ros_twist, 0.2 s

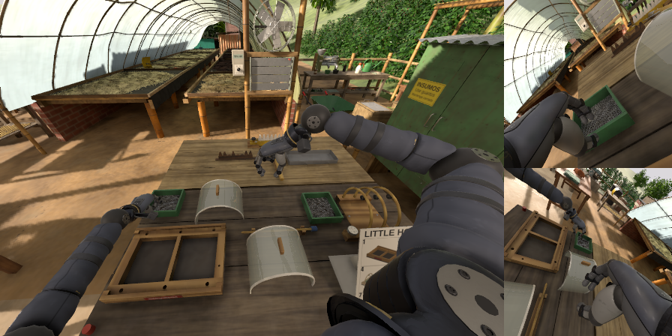R 480 -300 333, 0 1 -100, 71 71 0, 29, tips 15 25 124, 24 69 125, 6 70 126, -10 40 66, -21 39 59. L 755 110 81, 29 -14 -95, -85 40 -33, 25, tips 15 -27 124, 23 -66 125, 6 -67 125, -10 -40 66, -21 -39 60. Base. Head -28 38. Camera 126 -41 699, 69 -37 -62, -48 -88 0

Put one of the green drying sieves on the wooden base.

right_twist: {linear: {x: 0.000, y: 0.000, z: 0.000}, angular: {x: 0.00, y: 0.00, z: 0.00}}
right_gripper: {position: 0.029}
right_thumb: {thumb_x: 0.000, thumb_y: 0.000, thumb_z: 0.000}
right_index: {index_x: 0.000, index_y: 0.000, index_z: 0.000}
right_middle: {middle_x: 0.000, middle_y: 0.000, middle_z: 0.000}
right_ring: {ring_x: 0.000, ring_y: 0.000, ring_z: 0.000}
right_little: {little_x: 0.000, little_y: 0.000, little_z: 0.000}
left_twist: {linear: {x: 0.017, y: 0.000, z: -0.081}, angular: {x: 0.00, y: 0.00, z: 0.00}}
left_gripper: {position: 0.025}
left_thumb: {thumb_x: 0.000, thumb_y: 0.000, thumb_z: 0.000}
left_index: {index_x: 0.000, index_y: 0.000, index_z: 0.000}
left_middle: {middle_x: 0.000, middle_y: 0.000, middle_z: 0.000}
left_ring: {ring_x: 0.000, ring_y: 0.000, ring_z: 0.000}
left_little: {little_x: -0.001, little_y: 0.000, little_z: -0.007}
cmd_vel: {linear: {x: 0.000, y: 0.000}, angular: {z: 0.00}}
head: {pan: 0.00, tilt: 0.00}
